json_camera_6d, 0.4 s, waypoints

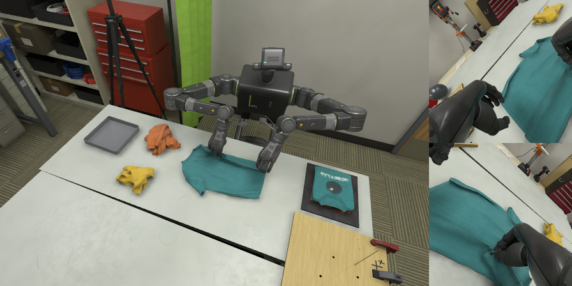R 29 54 1275, 1 61 79, -39 73 -56, 0, tips 14 42 125, 21 53 126, 3 51 128, -13 47 121, -28 49 109. L 225 101 1152, -2 68 73, 64 -55 54, 30, tips 15 -24 124, 21 -69 125, 4 -69 125, -13 -70 122, -28 -72 109. Base. Camera 1026, 2 -68 -73
{"right": {"position": [0.029, 0.054, 1.275], "rotation": [0.922, 0.300, -0.245, -0.387, 0.730, -0.563], "gripper": 0.000, "thumb": [0.014, 0.042, 0.125], "index": [0.021, 0.053, 0.126], "middle": [0.003, 0.051, 0.128], "ring": [-0.013, 0.047, 0.121], "little": [-0.028, 0.049, 0.109]}, "left": {"position": [0.225, 0.101, 1.152], "rotation": [-0.771, -0.476, 0.423, 0.637, -0.555, 0.536], "gripper": 0.030, "thumb": [0.015, -0.024, 0.124], "index": [0.021, -0.069, 0.125], "middle": [0.004, -0.069, 0.125], "ring": [-0.013, -0.070, 0.122], "little": [-0.028, -0.072, 0.109]}, "base": [0.000, 0.000, 0.000]}

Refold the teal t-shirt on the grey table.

{"right": {"position": [0.020, 0.047, 1.262], "rotation": [0.895, 0.341, -0.288, -0.446, 0.704, -0.552], "gripper": 0.000, "thumb": [0.019, 0.075, 0.108], "index": [0.019, 0.034, 0.117], "middle": [0.005, 0.038, 0.121], "ring": [-0.013, 0.047, 0.121], "little": [-0.028, 0.050, 0.109]}, "left": {"position": [0.225, 0.102, 1.152], "rotation": [-0.772, -0.474, 0.424, 0.635, -0.559, 0.533], "gripper": 0.030, "thumb": [0.015, -0.024, 0.125], "index": [0.021, -0.069, 0.126], "middle": [0.004, -0.069, 0.125], "ring": [-0.013, -0.070, 0.122], "little": [-0.027, -0.072, 0.109]}, "base": [0.000, 0.000, 0.000]}
